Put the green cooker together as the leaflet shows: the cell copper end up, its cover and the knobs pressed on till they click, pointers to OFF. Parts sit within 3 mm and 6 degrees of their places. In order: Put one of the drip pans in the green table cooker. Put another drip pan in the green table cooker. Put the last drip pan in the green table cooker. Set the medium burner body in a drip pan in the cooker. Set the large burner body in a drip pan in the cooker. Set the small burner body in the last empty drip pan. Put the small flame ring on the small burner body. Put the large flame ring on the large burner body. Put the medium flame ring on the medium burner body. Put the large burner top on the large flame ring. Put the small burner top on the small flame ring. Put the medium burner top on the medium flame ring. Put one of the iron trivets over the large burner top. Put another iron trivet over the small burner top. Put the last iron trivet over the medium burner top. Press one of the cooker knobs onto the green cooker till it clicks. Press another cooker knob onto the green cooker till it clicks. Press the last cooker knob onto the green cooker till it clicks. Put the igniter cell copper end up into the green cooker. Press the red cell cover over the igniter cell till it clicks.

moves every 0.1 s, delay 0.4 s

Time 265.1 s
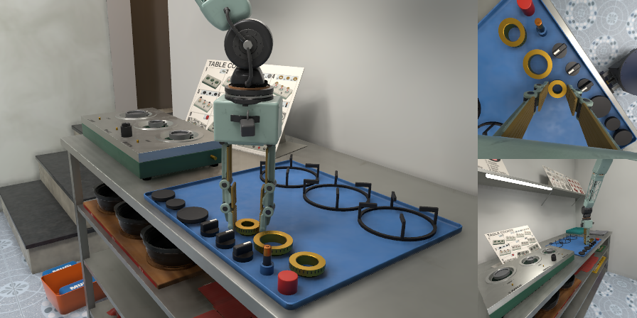C518 R506601458499600500402500518049e432425464

R497478506
R491470519
R485471533
R479475544
R477478549
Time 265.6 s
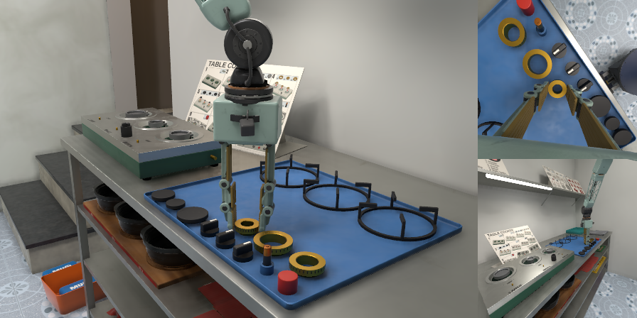C518 R506599458500600500402500519049e430422465

R476484551
R476486552
R476489552
R475490552
R476491552
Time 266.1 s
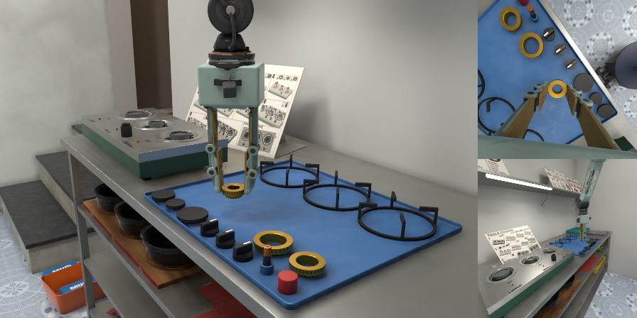C518 R496586478501600499402501519049e419409479

R475492553
R475493553
R475493553501501501500
R475492553
R475493553
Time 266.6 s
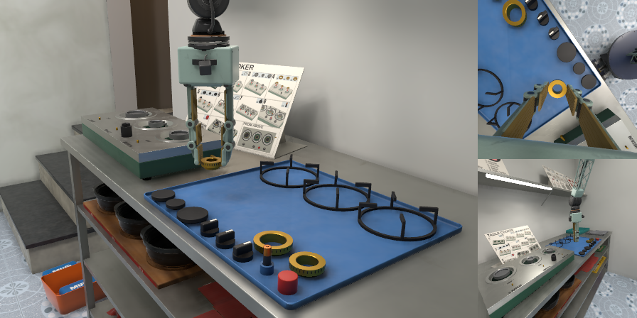C518 R484580502501600499402501519049e412403492

R476492553
R476493553
R475493552
R475493553502500501500
R475493553
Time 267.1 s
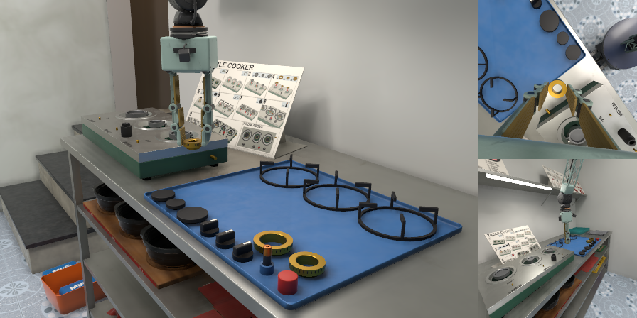C518 R471577530501600498402501520049e403398509

R475493553
R475493553
R475494553502501501500
R476495554
R476496554
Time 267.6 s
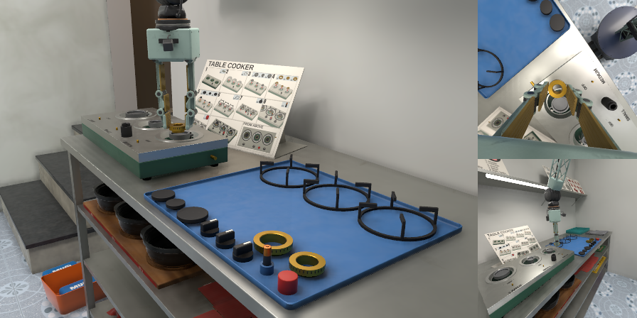C518 R458573557501600499402501520049e393395525

R475498554
R475500552
R478504547
R482509539
R490514524
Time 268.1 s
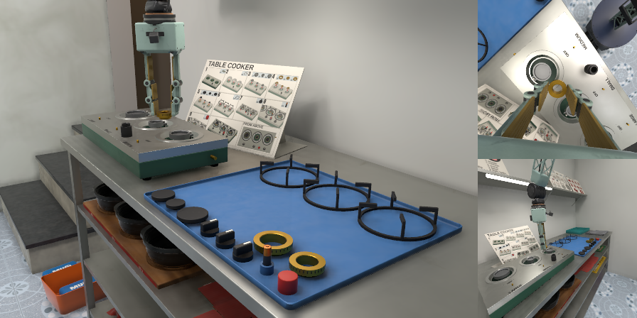C518 R445570585501600499402501521049e384395540

R496515510
R500509501502500501500
R501504499
hold
R500500500
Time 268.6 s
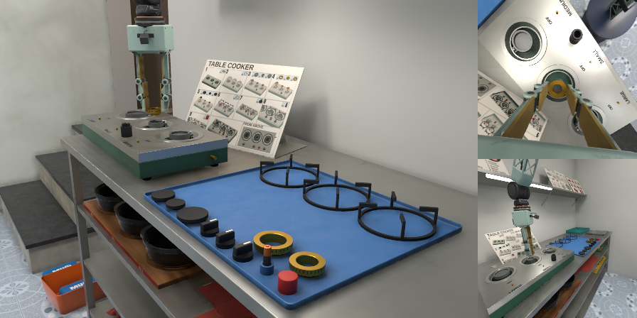C518 R434573606500600499402501521049e378399553

R500500500
R500504501
R501509501
R500511500
R500509500
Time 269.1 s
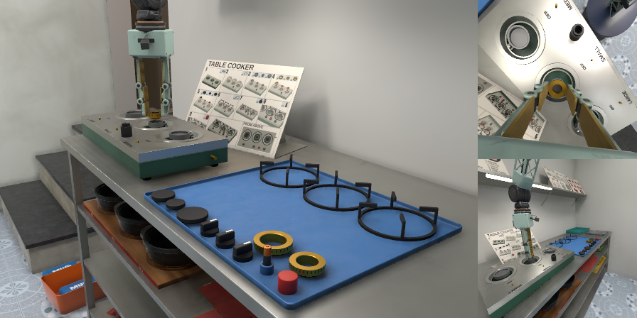C518 R434576606500600500402499521049e380401554

R500505500
hold
hold
R500501500500500500513
hold
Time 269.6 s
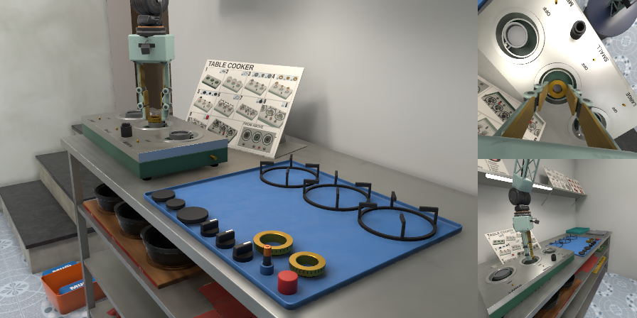C518 R434580607499600500402499521049e382403556

hold
hold
hold
hold
hold
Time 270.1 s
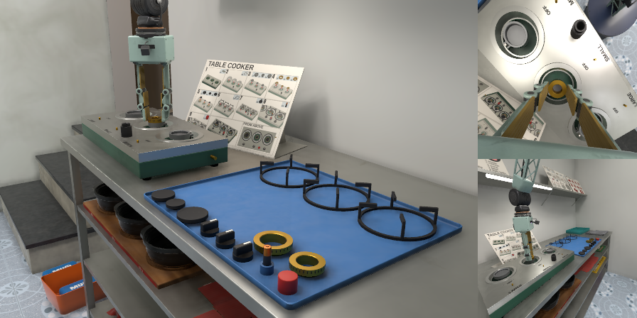C518 R434580607500600500402500521053e382403556

hold
R501490499
R502480495500500500524
R508474482
R516477468500501500500
R522485457
R524491452500502501500
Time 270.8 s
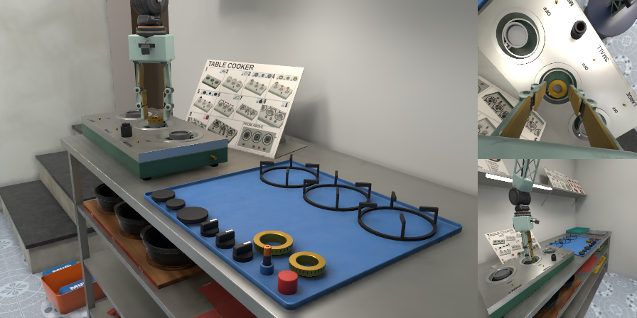C518 R435576606500600500402500521062e380401554

R525498449499502501500
R526500449499502500500
R525503450499503500500
R525504450498503500500
R525505449498503499500
